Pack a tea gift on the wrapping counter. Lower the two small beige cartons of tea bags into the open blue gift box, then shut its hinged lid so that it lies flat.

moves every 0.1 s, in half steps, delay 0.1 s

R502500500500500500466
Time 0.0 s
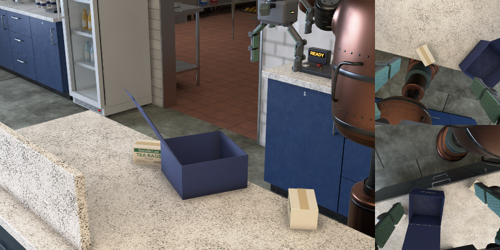C521 R585590692500600500565500424138e574538777 L559597604500600500435500576138e634543557

R501504492500506500500 L506500494
R500512478500514500500 L515500485
R501524458500526500500e351582409 L526500470
R499534440500536500500e336588378 L535500455
R500542426500544500500e357568364 L542500445
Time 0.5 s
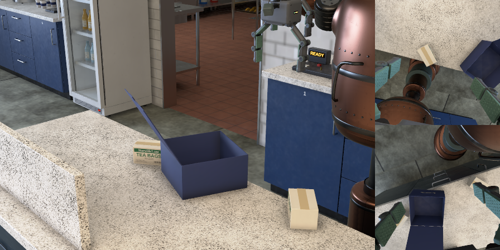C521 R585592689500600500558500419132e564543772 L561597602500600500435500576138e636543555

R501552410502556500500e379548355 L555500436
R506562397500566500500e398540345 L569498427
R508574389500574500500e416538340 L576498418
R505580385500578502500 L576500414
R501586386500580502500 L576502412
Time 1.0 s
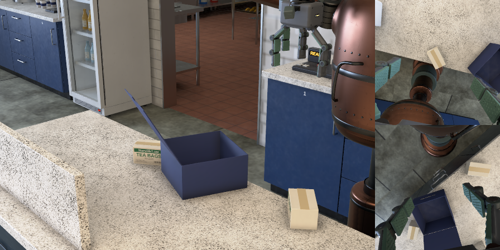C521 R585604670501600501520501402104e538555743 L573597588499600500435500576138e648543544

R502590388498580500500 L578502412
R502594392498580500500 L578498414
R504596395496580500500 L578498414
R502600400498580502500 L576498416
R501602402498580502500 L572500418
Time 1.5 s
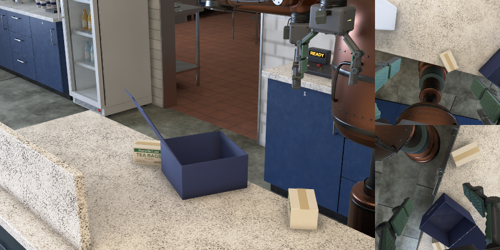C521 R586622648500600501467501406104e530564715 L588597571499600500435500576138e666545532

R501606404498580500500 L561500431
R501608408496582500500 L546500448
R499612412496582500500 L528500468
R500616416498582500500e511564427 L515500485
R498620422498580500500e513572437 L506500496
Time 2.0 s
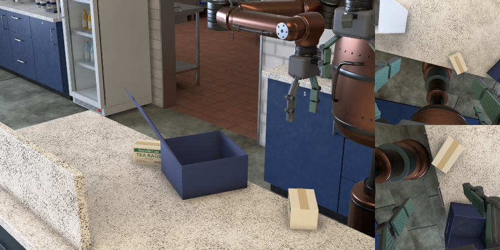C521 R586643629500600501422501437104e529576696 L598597559500600500435500576138e680547527

R498622424498580500500e518576441
R499626430498580500500 Le502492502
R499626436498580500500
R500628446498572502500
R499624456498562502500
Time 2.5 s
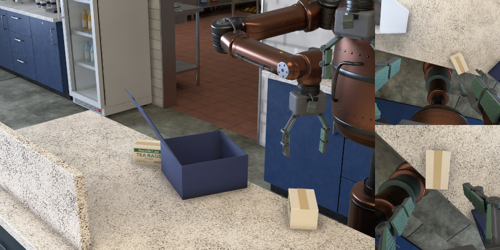C521 R586668615500600501401501487104e533591683 L598597559500600500435500576138e681546527

R499606466496544500500
R498582478496528500500
R499552488498516500500
hold
R500510498
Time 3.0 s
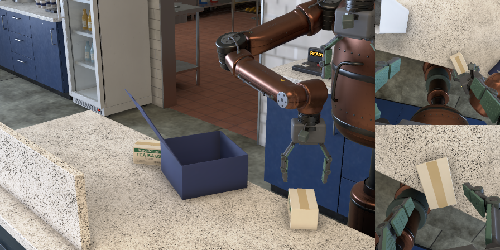C521 R586686609500600501401500512104e537604679 L598597559500600500435500576138e681546527

hold
hold
hold
R498514502
R500534502
R500562504
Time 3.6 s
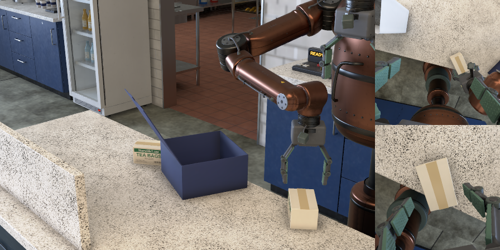C521 R586687609500600500401500513104e537605679 L598597559500600500435500576138e681546527

R500582504
R500588504
R500582502
R500562502
R500544502
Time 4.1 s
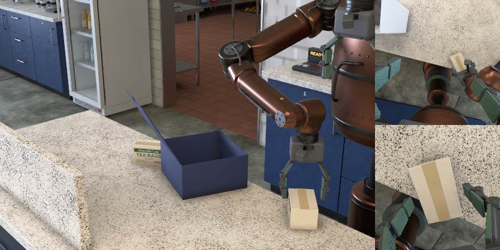C521 R586701609500600501401500513104e540612679 L598597559500600500435500576138e681546527

hold
hold
hold
R500502500498500500474
hold
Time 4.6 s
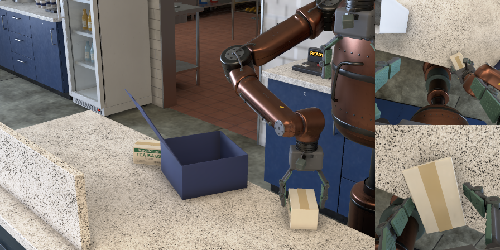C521 R586707609500600500401500513104e541615679 L598597559500600500435500576138e681546527

R500500502500500500500
hold
hold
hold
R500498500
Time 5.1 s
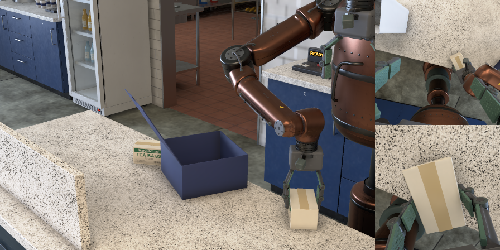C521 R586707609500600500401500513079e541615680 L598597559500600500435500576138e681546527

R500488500
R500472500500502500500
R498440502500506500500
R494412506500512500500
R483384515500524500500
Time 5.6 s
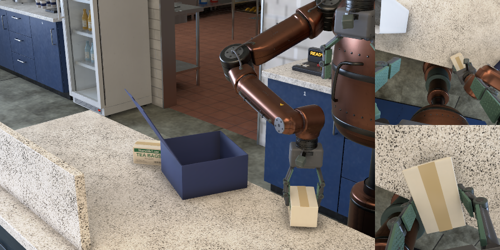C521 R585703610500600500401500514079e540614680 L598597559500600500435500576138e681546527

R472372528500534500500
R455374545500542500500
R441386563500548500500
R424406580502550500500
R413424591502552500500
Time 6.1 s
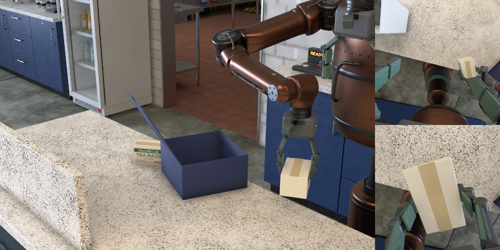C521 R579680615500600499407500536079e534602689 L598597559500600500435500576138e681546527

R405444599502552500500
R400458606502552500500
R396472608502550500500
R394478608500550500500
R394486610500550500500e518444637
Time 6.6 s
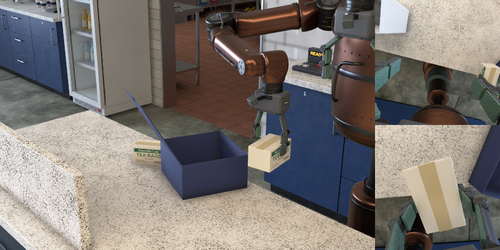C521 R561669635500600500425500566079e530591715 L598597559500600500435500576138e681546527

R392490610500552500500
R392494610502552500500
R394498610502550502500
R396504606502544502500
R403510600502534502500
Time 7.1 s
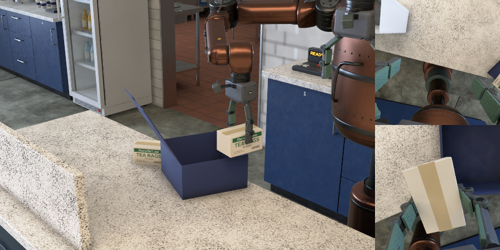C521 R539667656501600500452500588079e535581741 L598597559500600500435500576138e681546527

R422514580500522502500
R444512560500512502500
R469508534
R483504517
hold
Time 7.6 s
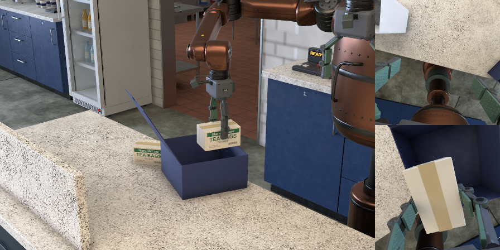C521 R525669672500600500467500594079e540576753 L598597559500600500435500576138e681546527

hold
hold
R504514500
R506534500500502500500
R506566500
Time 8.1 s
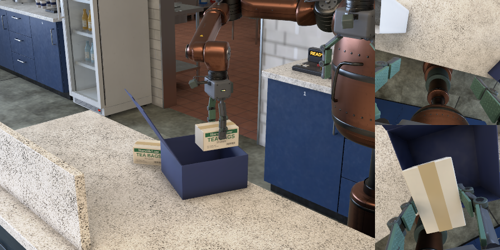C521 R524670672500600500467500594079e541576753 L598597559500600500435500576138e681546527

R504590500
R504610500
R504618500
R502616500
R502608500e496558476
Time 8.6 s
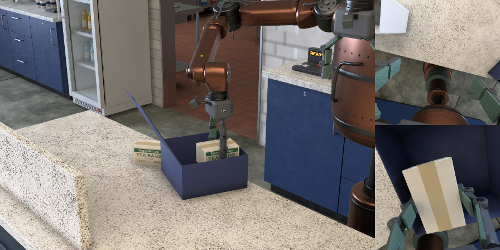C521 R524690672500600500468500595079e539586750 L598597559500600500435500576138e681546527

R502588500e496544478
R502566502
R502542500
R500524500500500500507
hold
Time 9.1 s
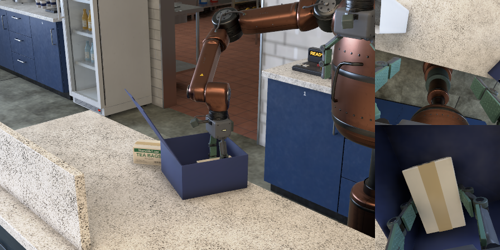C521 R525705672500600500468500595079e539595746 L598597559500600500435500576138e681546527

R502504502500500500500
hold
hold
R500488500
R500472500
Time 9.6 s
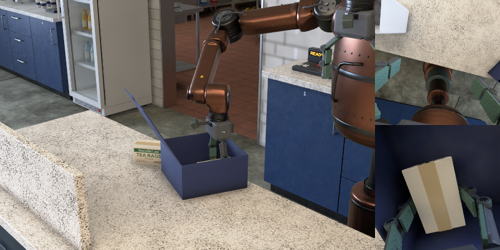C521 R525706672500600500468500595086e539596746 L598597559500600500435500576138e681546527

R500442500
R500414500
R494388504
R485376511500502500500
R466380529500508504500
